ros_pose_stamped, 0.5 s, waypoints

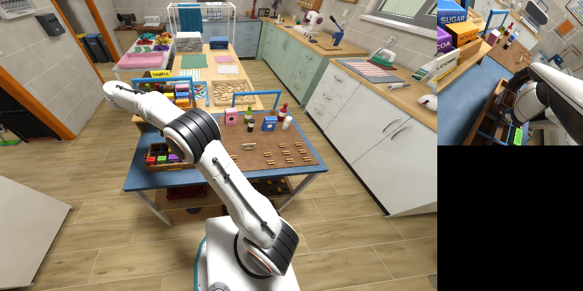R 572 322 140, 0 -2 -100, 0 -100 2, 52, tips 21 30 176, 33 104 178, 9 104 177, -14 60 79, -31 60 72. Base. Camera 19 150 686, 64 -7 -76, -11 -99 0
pose: {position: {x: 0.5723, y: 0.3225, z: 0.1398}, orientation: {x: 1.000, y: 0.001, z: 0.001, w: 0.011}}
gripper: {position: 0.0519}
thumb: {thumb_x: 0.0210, thumb_y: 0.0305, thumb_z: 0.1764}
index: {index_x: 0.0334, index_y: 0.1036, index_z: 0.1778}
middle: {middle_x: 0.0086, middle_y: 0.1038, middle_z: 0.1775}
ring: {ring_x: -0.0139, ring_y: 0.0601, ring_z: 0.0795}
little: {little_x: -0.0313, little_y: 0.0598, little_z: 0.0719}
base: {forward: 0.0000, left: 0.0000, turn_left: 0.000}

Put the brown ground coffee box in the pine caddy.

pose: {position: {x: 0.5722, y: 0.3225, z: 0.1226}, orientation: {x: 1.000, y: -0.001, z: -0.003, w: 0.006}}
gripper: {position: 0.0371}
thumb: {thumb_x: 0.0223, thumb_y: 0.0505, thumb_z: 0.1724}
index: {index_x: 0.0325, index_y: 0.0937, index_z: 0.1759}
middle: {middle_x: 0.0082, middle_y: 0.0937, middle_z: 0.1747}
ring: {ring_x: -0.0140, ring_y: 0.0604, ring_z: 0.0793}
little: {little_x: -0.0308, little_y: 0.0598, little_z: 0.0718}
base: {forward: -0.0001, left: 0.0001, turn_left: 0.000}
